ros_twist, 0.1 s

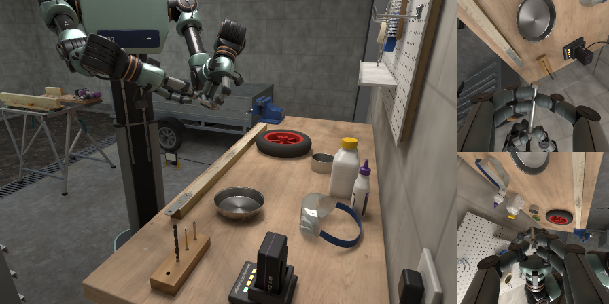R 642 91 1226, -10 87 -48, -91 -27 -31, 8, tips 0 -13 146, 12 12 147, -12 11 147. L 637 152 1186, 39 -43 -81, 91 28 30, 0, tips 0 11 129, 12 -6 130, -12 -7 130. Camera 1409 -112 1390, -86 35 -38, 38 93 0

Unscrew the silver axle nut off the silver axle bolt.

right_twist: {linear: {x: 0.000, y: 0.000, z: 0.000}, angular: {x: -0.02, y: -0.03, z: -0.01}}
right_gripper: {position: 0.005}
right_thumb: {thumb_x: 0.000, thumb_y: 0.000, thumb_z: 0.000}
right_index: {index_x: 0.000, index_y: -0.018, index_z: 0.001}
right_middle: {middle_x: 0.000, middle_y: -0.013, middle_z: 0.001}
left_twist: {linear: {x: 0.000, y: 0.000, z: 0.000}, angular: {x: 0.00, y: 0.00, z: 0.00}}
left_gripper: {position: 0.000}
left_thumb: {thumb_x: 0.000, thumb_y: 0.000, thumb_z: 0.000}
left_index: {index_x: 0.000, index_y: 0.000, index_z: 0.000}
left_middle: {middle_x: 0.000, middle_y: 0.000, middle_z: 0.000}
